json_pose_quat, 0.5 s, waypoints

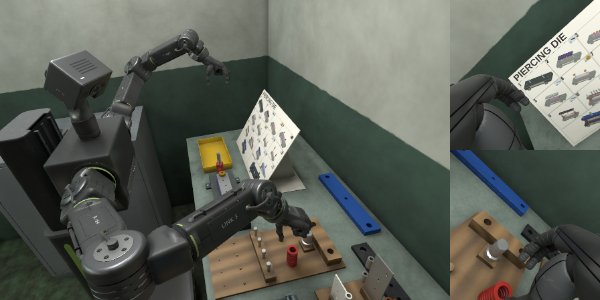R 565 -327 117, 0 1 -100, 100 1 0, 42, tips 12 12 105, 20 67 105, 6 66 105, -8 34 55, -18 33 50. L 500 327 335, 0 0 -100, -100 0 0, 65, tips 13 0 104, 20 -78 105, 5 -78 105, -8 -34 56, -18 -33 50. Base. Camera 357 -743 680, 11 83 -54, 98 -19 -9
{"right": {"position": [0.565, -0.327, 0.117], "rotation": [0.004, -0.704, -0.710, -0.003], "gripper": 0.042, "thumb": [0.012, 0.012, 0.105], "index": [0.020, 0.067, 0.105], "middle": [0.006, 0.066, 0.105], "ring": [-0.008, 0.034, 0.055], "little": [-0.018, 0.033, 0.050]}, "left": {"position": [0.500, 0.327, 0.335], "rotation": [0.001, 0.706, -0.708, -0.001], "gripper": 0.065, "thumb": [0.013, 0.000, 0.104], "index": [0.020, -0.078, 0.105], "middle": [0.005, -0.078, 0.105], "ring": [-0.008, -0.034, 0.056], "little": [-0.018, -0.033, 0.050]}, "base": [0.000, 0.000, 0.000]}

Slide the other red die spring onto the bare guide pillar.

{"right": {"position": [0.568, -0.338, 0.117], "rotation": [0.001, -0.705, -0.710, -0.002], "little": [-0.018, 0.033, 0.049]}, "left": {"position": [0.500, 0.328, 0.335], "rotation": [0.001, 0.706, -0.708, 0.000], "index": [0.020, -0.079, 0.105], "ring": [-0.009, -0.034, 0.055], "little": [-0.017, -0.033, 0.049]}}
